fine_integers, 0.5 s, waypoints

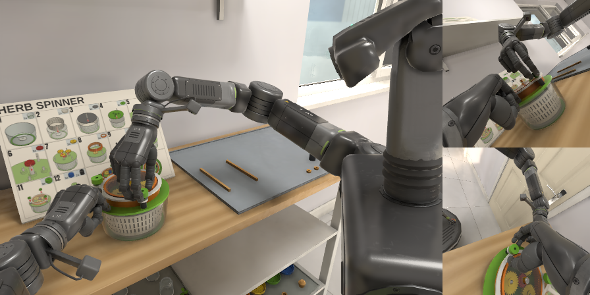R 512 -57 133, 0 0 -100, -4 100 0, 31, tips 15 24 124, 24 70 126, 6 70 126, -10 40 66, -21 39 60. L 578 -9 96, 15 -75 -64, -12 63 -77, 0, tips 21 -44 80, 17 -51 125, 6 -44 74, -10 -40 66, -22 -39 60. Base. Camera 182 385 467, 30 -86 -40, -94 -34 2
51239,-5668,13270,613,-31403,39,3119,1486,2369,12438,2350,7019,12593,640,6957,12554,-995,3969,6617,-2146,3904,5968,57805,-889,9600,-2569,27582,-12911,0,2079,-4396,8034,1674,-5055,12523,630,-4372,7434,-1006,-3994,6638,-2236,-3896,5957,0,0,0

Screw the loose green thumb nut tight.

51325,-5524,13138,16752,-26560,6,3125,1510,2321,12439,2348,7025,12591,642,6958,12554,-1001,3976,6546,-2088,3907,5908,57871,-874,9140,-2593,27624,-12879,0,2075,-4407,8034,1668,-4887,12432,621,-4347,7439,-987,-4062,6680,-2234,-3896,5948,7,4,2
